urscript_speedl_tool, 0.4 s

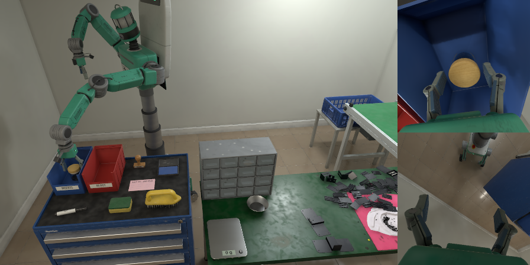R -801 621 1751, 0 100 0, 52 0 -85, 116. L -669 861 1063, 0 100 0, -100 0 -6, 74. Base. Camera 1145, -2 53 85, 100 4 0

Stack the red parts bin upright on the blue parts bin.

speedl(in_tool([0.000, 0.000, 0.000, 0.00, 0.00, 0.00]), a=5) # right
rq_move(0) # right
speedl(in_tool([0.000, 0.002, -0.031, 0.00, 0.00, 0.00]), a=5) # left
rq_move(91) # left
set_base([0.000, 0.000, 0.000])
